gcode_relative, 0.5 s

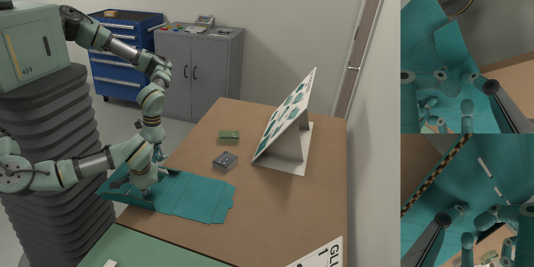R 489 -27 16, -14 38 -91, -33 85 40, 10, tips 0 -1 147, 17 9 108, -16 10 109. L 440 88 31, 2 -13 -99, -11 99 -13, 11, tips 0 -2 145, 16 -10 108, -16 -10 108. Base. Camera 925 -646 688, -32 79 -53, 92 38 1

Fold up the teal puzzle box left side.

T1 G91 G1 X0.0 Y0.0 Z0.0 A0.0 B0.0 C0.0 S17.3
T2 G91 G1 X0.2 Y0.0 Z0.6 A0.0 B0.3 C0.0 S15.9
T2 M100 (thumb) 0.0 1.9 2.0
